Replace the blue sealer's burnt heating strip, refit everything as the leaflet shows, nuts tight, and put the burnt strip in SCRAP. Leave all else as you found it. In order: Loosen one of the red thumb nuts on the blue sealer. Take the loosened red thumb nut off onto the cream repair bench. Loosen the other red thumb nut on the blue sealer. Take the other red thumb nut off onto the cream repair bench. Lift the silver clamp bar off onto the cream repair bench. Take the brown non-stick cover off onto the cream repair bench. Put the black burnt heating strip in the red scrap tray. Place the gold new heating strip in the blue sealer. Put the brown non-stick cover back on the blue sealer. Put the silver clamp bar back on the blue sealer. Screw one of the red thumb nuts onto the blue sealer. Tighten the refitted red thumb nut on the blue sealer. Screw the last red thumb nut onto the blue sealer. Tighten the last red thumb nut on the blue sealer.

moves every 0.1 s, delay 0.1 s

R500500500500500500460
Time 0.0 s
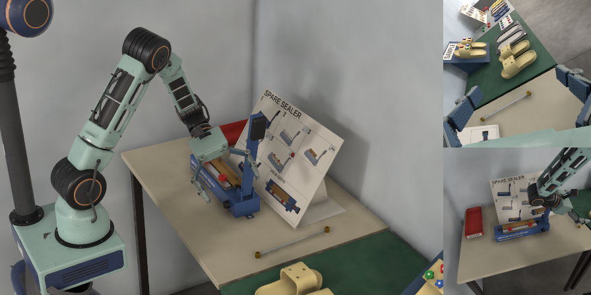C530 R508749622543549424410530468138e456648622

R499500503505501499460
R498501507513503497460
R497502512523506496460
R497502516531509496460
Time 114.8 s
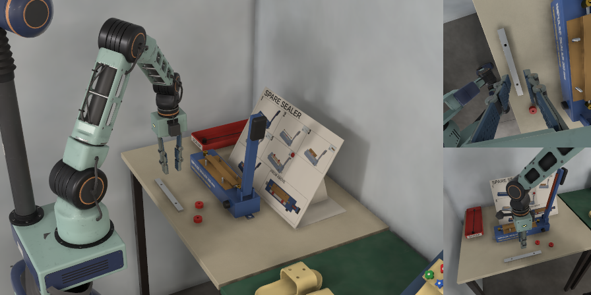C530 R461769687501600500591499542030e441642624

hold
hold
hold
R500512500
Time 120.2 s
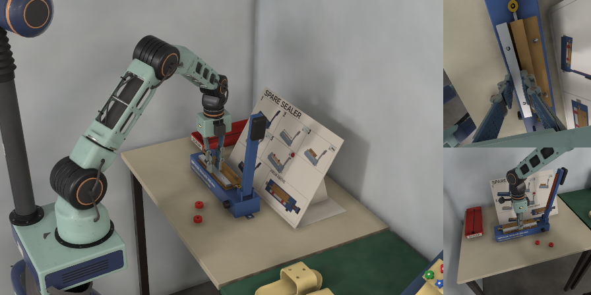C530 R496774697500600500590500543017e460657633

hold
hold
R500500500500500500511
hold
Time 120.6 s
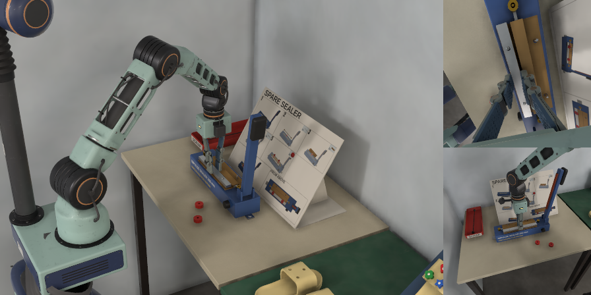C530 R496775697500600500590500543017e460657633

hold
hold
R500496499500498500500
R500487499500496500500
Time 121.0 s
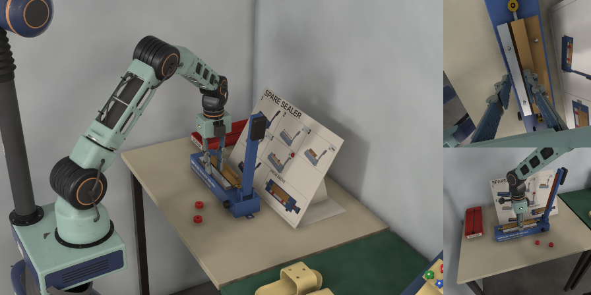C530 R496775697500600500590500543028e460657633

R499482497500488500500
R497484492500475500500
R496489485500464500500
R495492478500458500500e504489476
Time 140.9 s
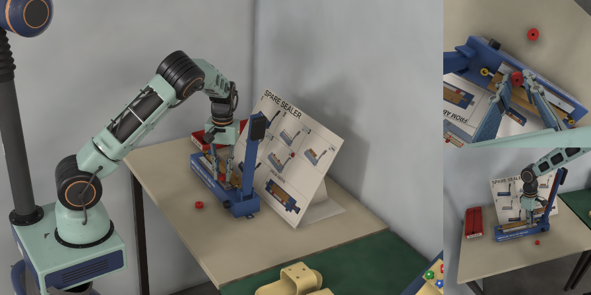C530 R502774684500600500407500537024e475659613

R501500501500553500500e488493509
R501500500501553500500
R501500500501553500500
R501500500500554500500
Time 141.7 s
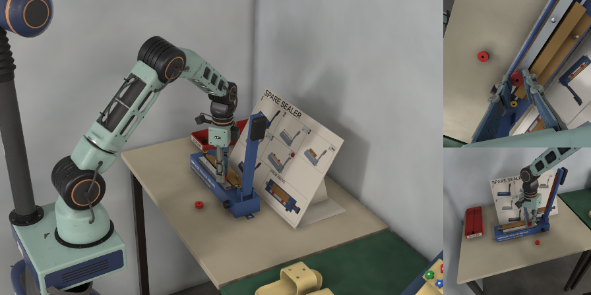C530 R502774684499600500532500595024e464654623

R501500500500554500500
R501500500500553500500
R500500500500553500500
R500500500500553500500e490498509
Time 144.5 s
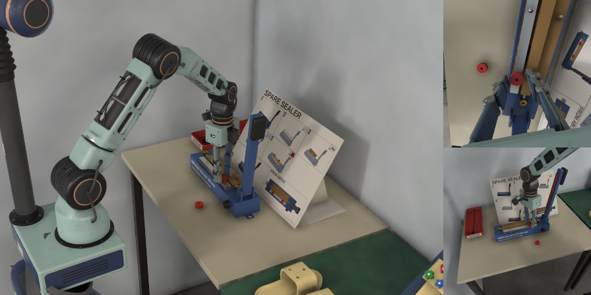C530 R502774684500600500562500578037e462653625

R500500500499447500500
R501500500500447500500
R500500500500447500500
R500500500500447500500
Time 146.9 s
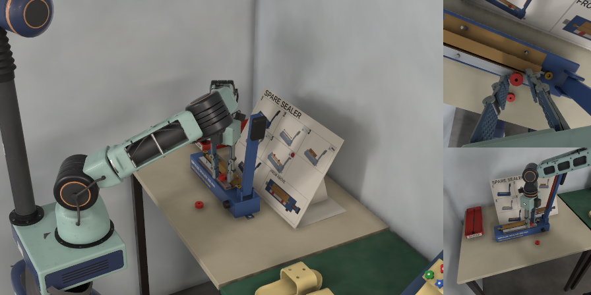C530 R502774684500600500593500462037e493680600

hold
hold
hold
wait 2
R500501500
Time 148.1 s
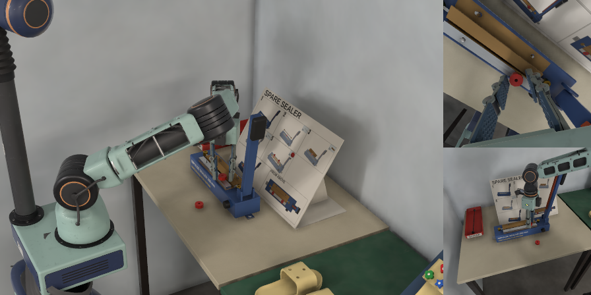C530 R502774684500600500598500479037e494681599

hold
hold
hold
R502500500500512500500e500500501
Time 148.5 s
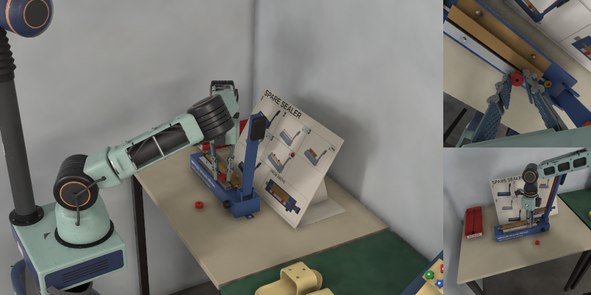C530 R502774684500600500598501479025e494681599

R502500500500534500500
R502499500500549500500
R502499500500553500500e492487505
R501499500500554500500
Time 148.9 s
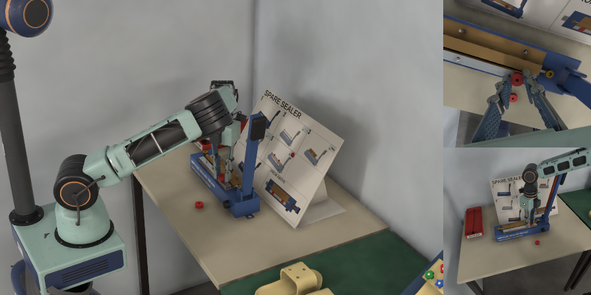C530 R502774684500600500586500448025e492678600

R501499500500555500500
R501499500500554500500
R501499500501554500500e490486506
R501499500501553500500
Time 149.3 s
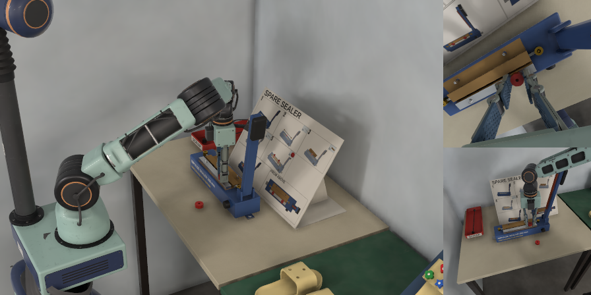C530 R502774684500600500521500402025e488672604

R501499500501553500500
R501499500501554500500
R501499501500554500500e488488509
R501499501500554500500
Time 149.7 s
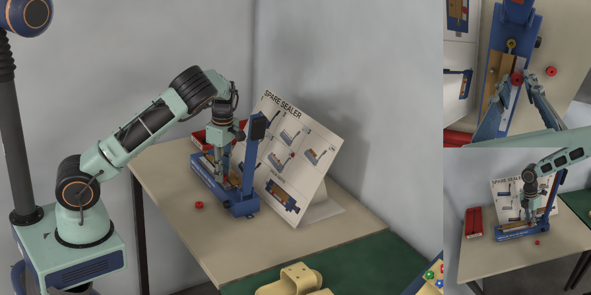C530 R502774684500600500443500418025e483666607

R501499501500553500500
R501499501500553500500
R501499501500553500500
R501499501500553500500e488491510
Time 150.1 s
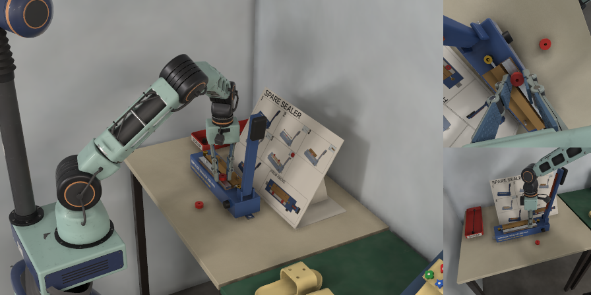C530 R502774684499600500400499496025e477661612

R501499501500553500500
R501499501500554500500
R501499501501553500500
R501499501501553500500e488493509
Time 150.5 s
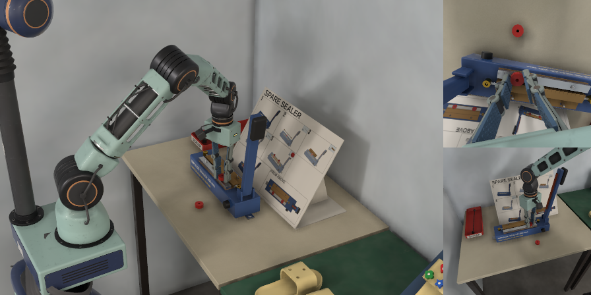C530 R502774684499600500429500570025e471657617

R501499501500553500500
R501499501500554500500
R501499500500553499500
R501499500500553499500e488496509
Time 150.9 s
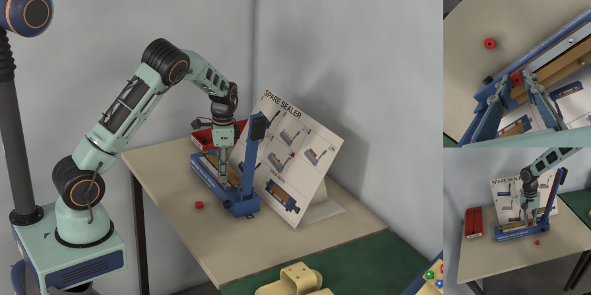C530 R502774684499600500493500600025e466654621

R501499500500553499500
R501499500500553500500
R501499500500554500500
R501499500500554499500
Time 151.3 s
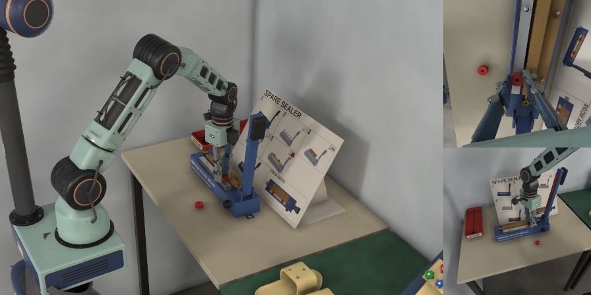C530 R502774684499600500575501567025e461653626

R500499500500554499500
R500499500500554500500
R500499500500553500500e490499509
R500499500500540500500
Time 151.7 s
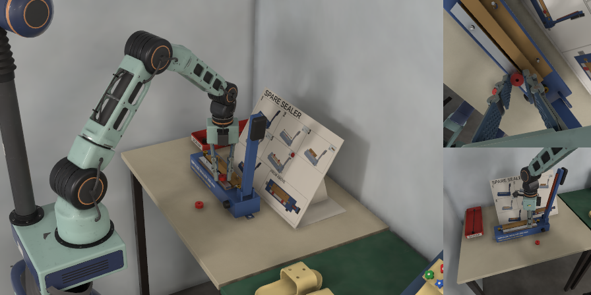C530 R502774684500600501600501490025e455652631

R500499500500520500500
hold
hold
hold
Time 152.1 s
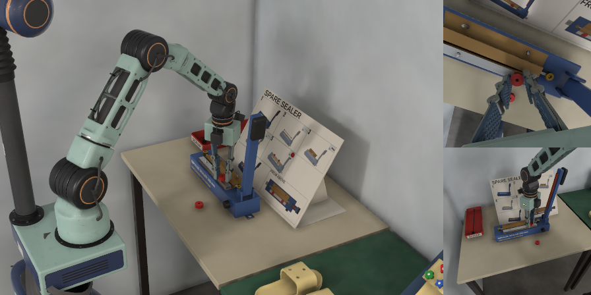C530 R502774684500600501589500455025e453652633

hold
hold
R500498500
hold
hold
R500498500500500500511
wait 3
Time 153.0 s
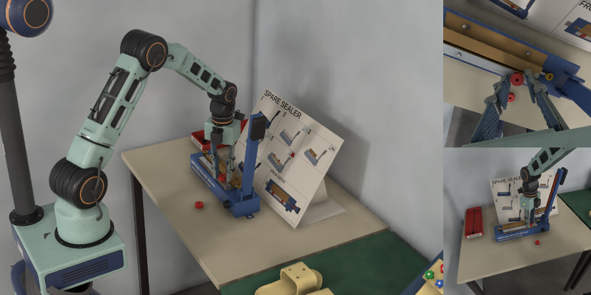C530 R502774684500600501589500455036e453652632

R499501499499488500500
R500501499499466500500
R500500500500452500500
R500500500500447500500
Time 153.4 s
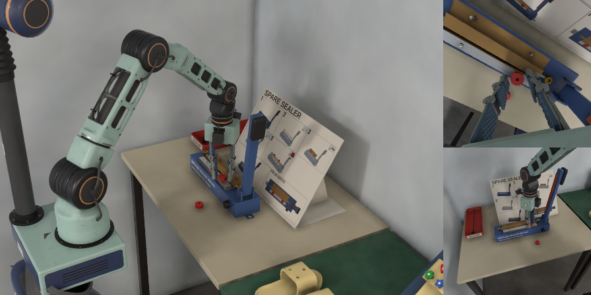C530 R502774684500600500597500478036e454652632

R500500500500446500500e514502488
R500500500500447500500
R501500500500448500500
R500500500500447500500
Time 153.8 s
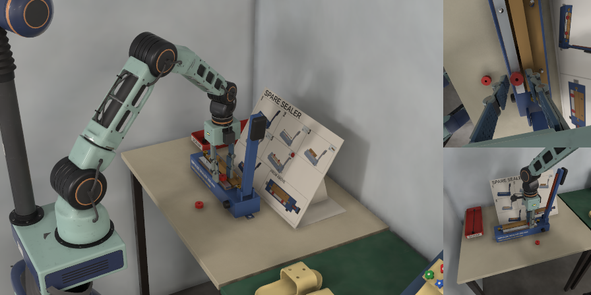C530 R502774684500600500583500556036e459652627

R500500500500447500500
R500500500499447500500e514505488
R500500500499447500500
R501500500500447500500
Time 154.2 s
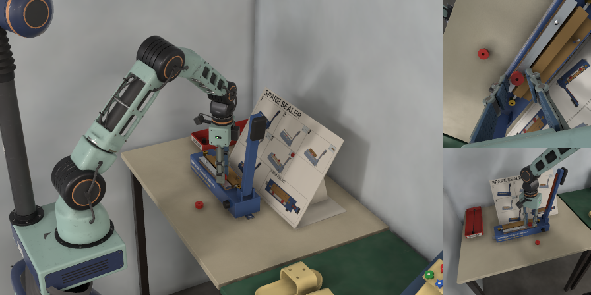C530 R502774684500600500527500596036e465654622

R500500500500447500500
R500500500500447500500
R500500500500447500500e515508488
R500500500499446500500
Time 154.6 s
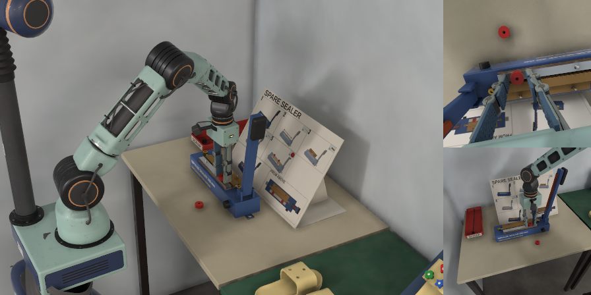C530 R502774684500600500440500580036e470656617

R500500500499447500500
R500500500500447500500
R500500500500447500500e515511488
R500501500500447500500
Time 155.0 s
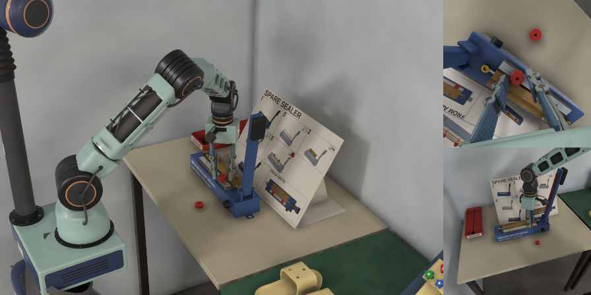C530 R502774684500600500402500520036e476660612

R501501500500447500500
R500500500500447500500
R500500500500447499500
R500500500500447499500e513514490
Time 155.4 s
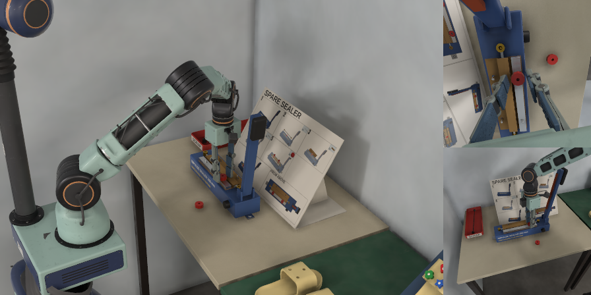C530 R502774684499600500425500434036e482665608

R499500500499447500500
R501500500499447500500
R500500500500447500500
R500500500500447500500e512516491
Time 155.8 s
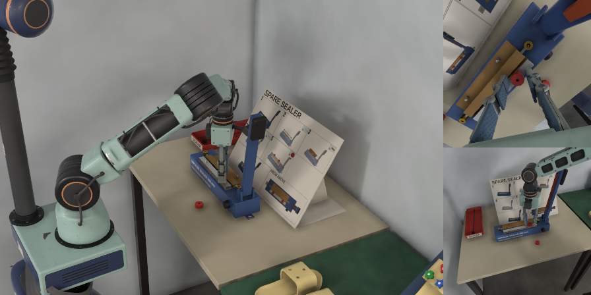C530 R502774684500600500486500401036e487671604

R500501500500447499500
R500501500500447499500
R500500500499446500500e509516494
R501500500499446500500
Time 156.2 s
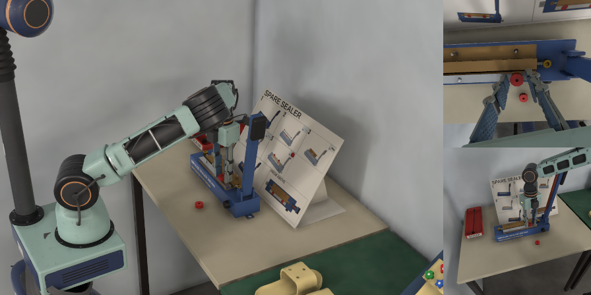C530 R502774684500600500570500428036e491677601

R500501500500459500500
R499500500500481500500
hold
hold
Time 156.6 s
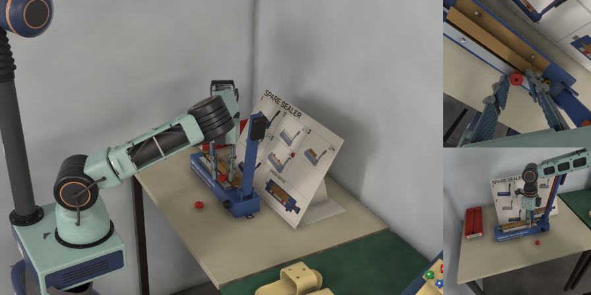C530 R502774684500600500598500479036e494682599

hold
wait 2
R500501500
hold
hold
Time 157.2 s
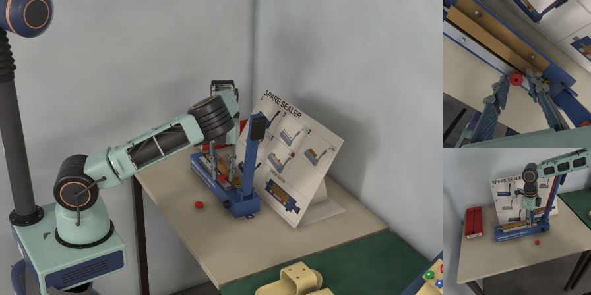C530 R502774684500600500598500479036e494682599

hold
R500500500500500500464
hold
hold
hold
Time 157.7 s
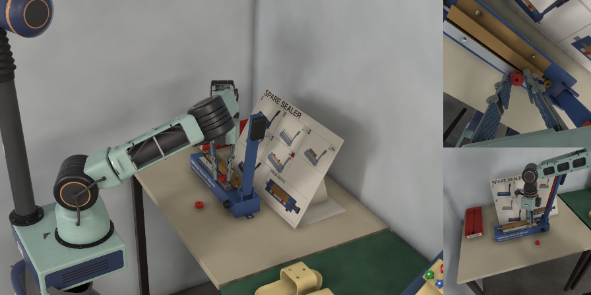C530 R502774684500600500598500479027e494682599

hold
hold
R502500500500512500500
R502500500500534500500e496493501
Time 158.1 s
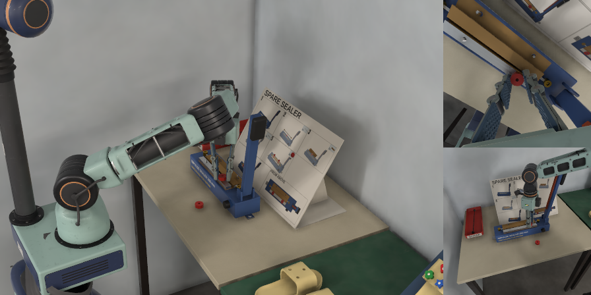C530 R502774684500600500597500477026e494682600

R502500500501548500500
R502500500501552500500
R501500500500553500500e492486505
R501500500500554500500
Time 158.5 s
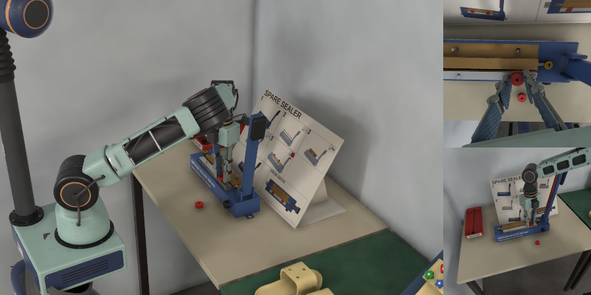C530 R502774684500600500559500419026e491677601

R501500500500553500500
R501500500501553500500
R501500500501553500500e490487506
R501500500500554500500
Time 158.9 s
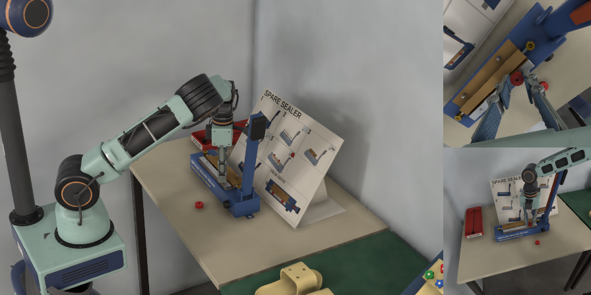C530 R502774684500600500482500402026e487671604

R501500500500554500500
R501500500500552500500
R501500501500553500500e488488509
R501500501500552500500
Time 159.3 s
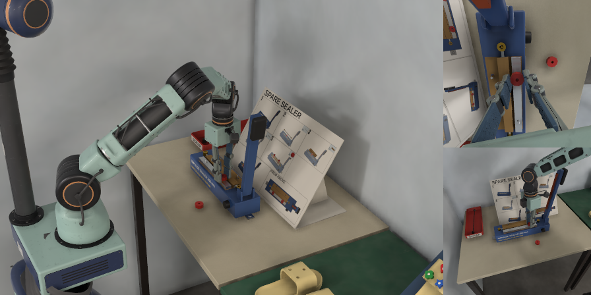C530 R502774684499600500416499446026e482665608

R501499501500552500500
R501499501500552500500
R501499501500553500500e488491509
R501499501500553500500
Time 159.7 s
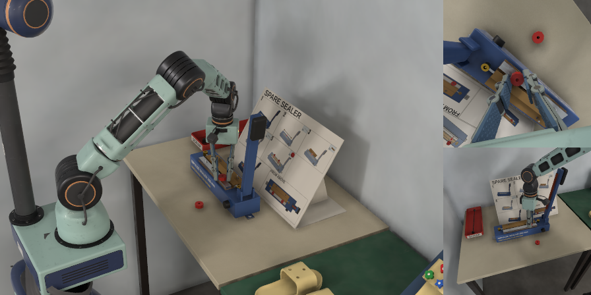C530 R502774684500600500403500523026e476660613

R501499501500552500500
R501499501501552500500
R501499501501553500500
R501499501500553500500e488494509
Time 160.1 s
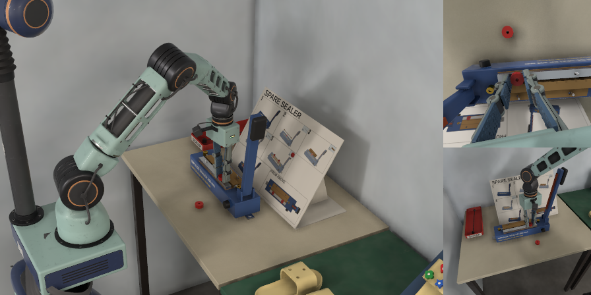C530 R502774684499600500441500580026e470657617

R501499500500553500500
R501499500500552499500
R501499500500553499500
R501499500500553499500
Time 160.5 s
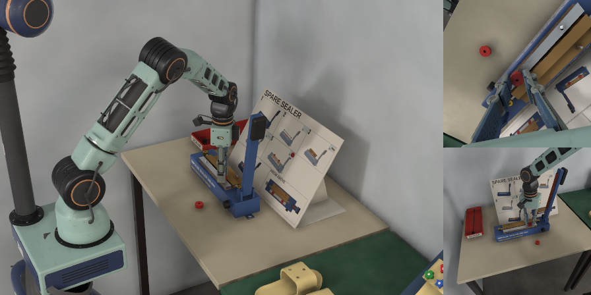C530 R502774684499600500527500596026e465654622

R501499500500552499500
R501499500500553500500e490497508
R501499500500553500500
R500499500500552500500
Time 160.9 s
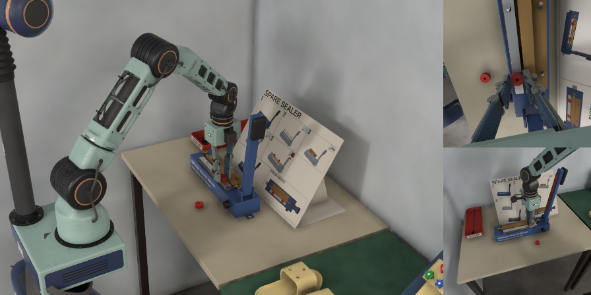C530 R502774684499600500583501556026e460653627

R500499500500541499500
R500499500500520499500
hold
R500499500500501500500
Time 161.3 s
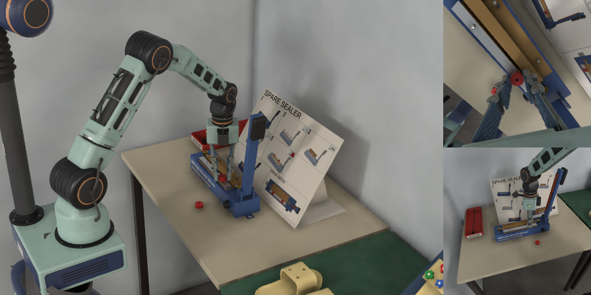C530 R502774684500600500600500503026e456652630

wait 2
R500499500500514500500
R500499500500528500500
R500500500500533500500
R500500500500530500500
